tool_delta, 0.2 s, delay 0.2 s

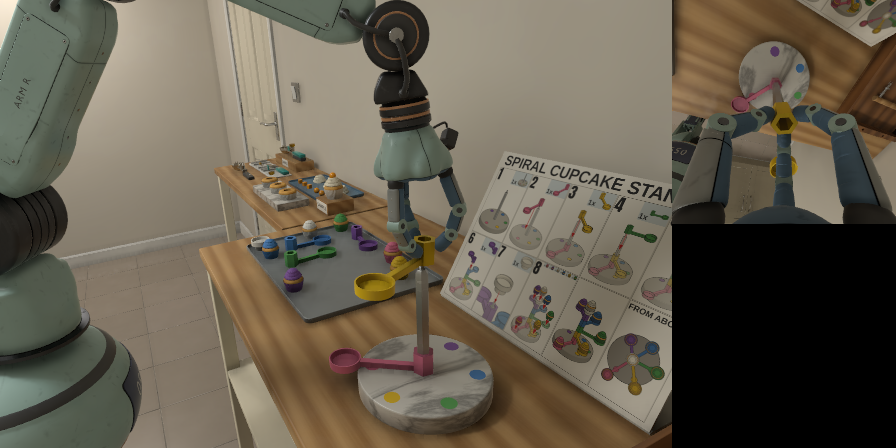R 94 238 579, 11 99 -4, 29 -7 -95, 22, tips 0 -21 146, 18 9 146, -15 8 146. Base. Camera 1344, -3 33 94, 100 8 0

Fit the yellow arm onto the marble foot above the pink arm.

R497499521500500500485t500507497i491495496m510493495 B500500500
